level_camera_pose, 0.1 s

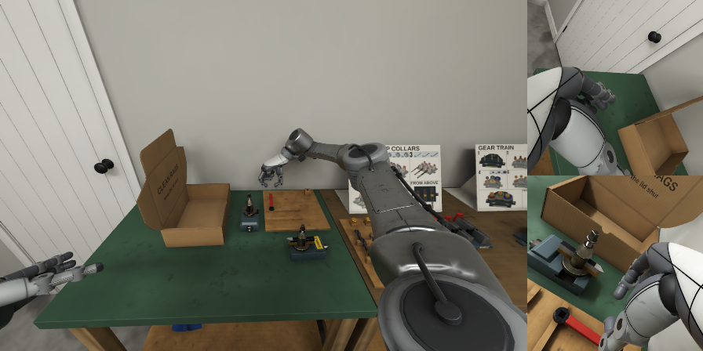R 33 459 730, -3 100 -4, -100 -3 -5, 14, tips 16 30 122, 18 72 123, 7 47 80, -11 43 71. L -340 316 237, 46 29 84, 86 -37 -34, 104, tips 9 10 133, 25 -112 135, 6 -113 135, -11 -113 131. Base. Camera 573, 0 49 87, 100 0 0
R508615432497600496400497495014t500500500i500500500m500500500r500500500 L415579309546529584586463466104t500500500i500500500m500500500r500500500 B500500500

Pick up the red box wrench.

R509620433500600493400500500013
